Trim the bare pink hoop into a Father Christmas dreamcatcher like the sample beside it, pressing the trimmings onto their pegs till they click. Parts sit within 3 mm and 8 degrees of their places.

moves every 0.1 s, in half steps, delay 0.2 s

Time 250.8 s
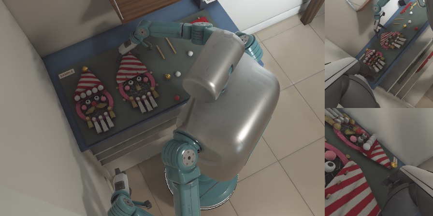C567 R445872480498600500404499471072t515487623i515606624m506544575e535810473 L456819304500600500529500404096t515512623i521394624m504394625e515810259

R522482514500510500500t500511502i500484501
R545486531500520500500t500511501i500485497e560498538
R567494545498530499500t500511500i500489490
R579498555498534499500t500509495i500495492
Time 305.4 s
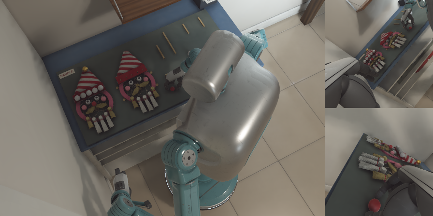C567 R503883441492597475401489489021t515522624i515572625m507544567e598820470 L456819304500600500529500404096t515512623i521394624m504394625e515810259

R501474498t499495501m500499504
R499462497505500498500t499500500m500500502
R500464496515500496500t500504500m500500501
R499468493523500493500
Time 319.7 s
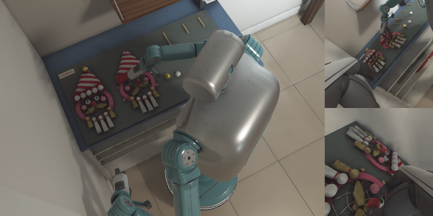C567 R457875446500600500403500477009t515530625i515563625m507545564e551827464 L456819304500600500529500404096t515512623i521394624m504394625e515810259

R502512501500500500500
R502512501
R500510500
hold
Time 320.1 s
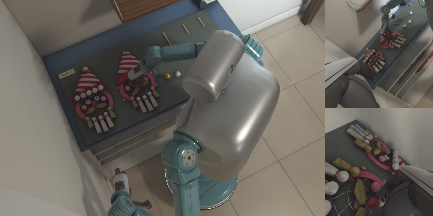C567 R457877447500600500403500477009t515530625i515563625m507545564e552827464 L456819304500600500529500404096t515512623i521394624m504394625e515810259

R500504500
R500502500
hold
hold
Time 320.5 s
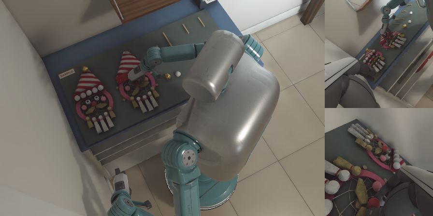C567 R457878446500600500403500477009t515530625i515563625m507545564e551828463 L456819304500600500529500404096t515512623i521394624m504394625e515810259

Rt500505499i500496499
Rt500501500i500499500
Rt500499500i500501500
Rt500498500i500501500
Rt500498500i500502500
Rt500497500i500503500
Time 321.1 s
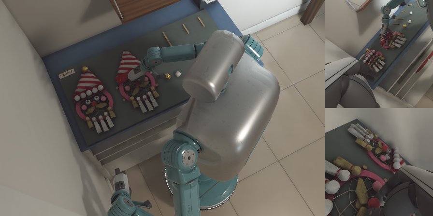C567 R457878446500600500403500477011t515529625i515565626m507545564e551828463 L456819304500600500529500404096t515512623i521394624m504394625e515810259

Rt500492500i500508500m500500502
Rt500491500i500508500m500500504
Rm500500506
Rt500498499m500500506
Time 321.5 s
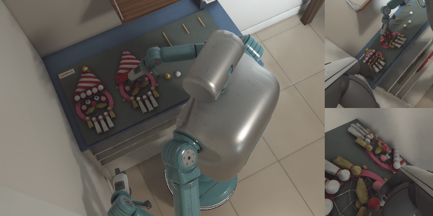C567 R457879446500600500403500477017t515524625i515569626m507545564e551828463 L456819304500600500529500404096t515512623i521394624m504394625e515810259

Rm500500505
Rm500499504
hold
hold
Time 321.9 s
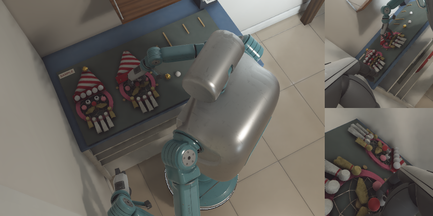C567 R457879446500600500403500477025t515519624i515574626m507544571e551828463 L456819304500600500529500404096t515512623i521394624m504394625e515810259

R502490501
R504474502
R519460506500504500500
R546456516500510500500
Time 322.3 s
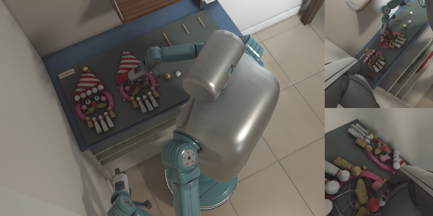C567 R458877446500600500403500477025t515519624i515575626m507543574e552828464 L456819304500600500529500404096t515512623i521394624m504394625e515810259

R573466523500516500500
R590484529500518500500
R598500530498520499500
R600506531499520497500
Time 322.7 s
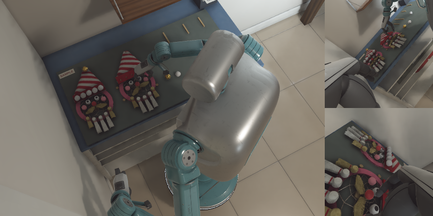C567 R466870449499600500401499483025t515519624i515575626m507543574e560827468 L456819304500600500529500404096t515512623i521394624m504394625e515810259

R596508530501520498500
R588510528500520500500
R569516522500516500500
R540524513
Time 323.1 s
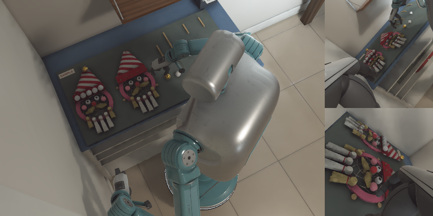C567 R489870456499600500400499500025t515519624i515575626m507543574e582825471 L456819304500600500529500404096t515512623i521394624m504394625e515810259

R517522505501504498500
R505512502
R502504501
hold
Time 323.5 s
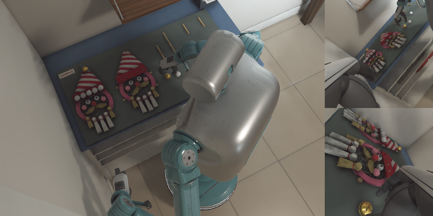C567 R497874459500600500400500506025t515519624i515575626m507543574e592822471 L456819304500600500529500404096t515512623i521394624m504394625e515810259

hold
R498516499500498500500
R498532499
R500536500
R500532500
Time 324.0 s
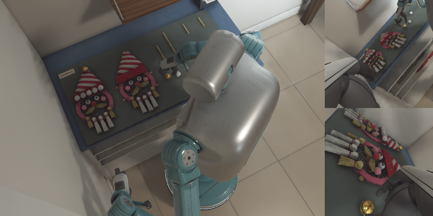C567 R497877459500600500400500505025t515519624i515575626m507543574e592822470 L456819304500600500529500404096t515512623i521394624m504394625e515810259

R500520500
R500508500
hold
hold
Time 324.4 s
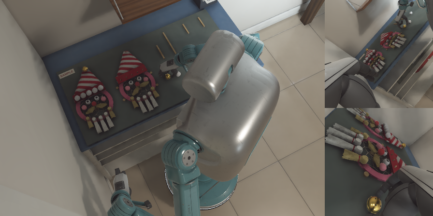C567 R497882459500600500400500505025t515519624i515575626m507543574e592824468 L456819304500600500529500404096t515512623i521394624m504394625e515810259

Rt500502500i500496500
Rt500505500i500494500
Ri500494500
Rt500504500i500494500
Rt500504500i500494500
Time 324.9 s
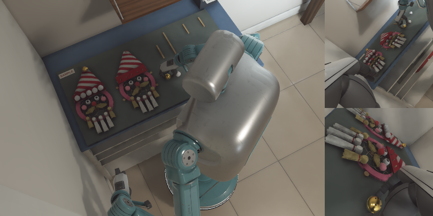C567 R497882459500600500400500505020t515522624i515570626m507543574e592824468 L456819304500600500529500404096t515512623i521394624m504394625e515810259

Rt500504500i500493500
Rt500499500i500497499
Rt500504499i501494498
Rt501508498i502492497m500500497
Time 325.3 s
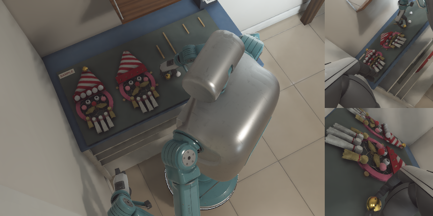C567 R497882459500600500400500505015t515525625i515565626m507543574e592824468 L456819304500600500529500404096t515512623i521394624m504394625e515810259

Rt501509498i501493498
R500498500t501509498m500500497
R497482501m500500497
R490466507m500500497
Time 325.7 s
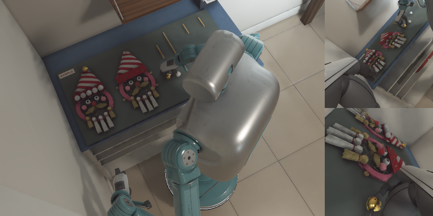C567 R497882459500600500400500505014t515525624i516564625m507543572e592824468 L456819304500600500529500404096t515512623i521394624m504394625e515810259

R471462520498504499500
R449466532498506499500i501492498m500500497
R427474546500508500500
R414482556500510500500m500500497
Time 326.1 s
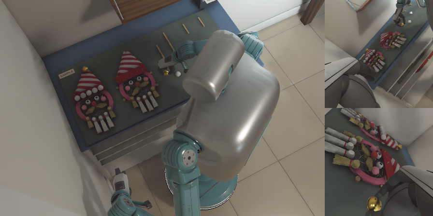C567 R493876462500600500400500507014t515525624i515564625m507543568e590823470 L456819304500600500529500404096t515512623i521394624m504394625e515810259

R408488560500512500500
R405492561499512502500m500501498
R407494562502512501500
R407496562502512501500
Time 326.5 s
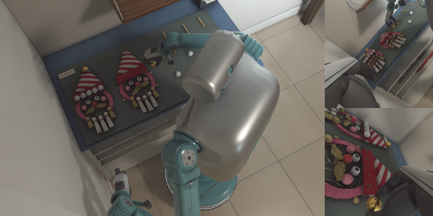C567 R475873473501600499401501514014t515525624i515564625m507544565e573825472 L456819304500600500529500404096t515512623i521394624m504394625e515810259

R407498562502512501500m500501499
R407500562502510501500
R411502559502510501500
R419504554501510503500
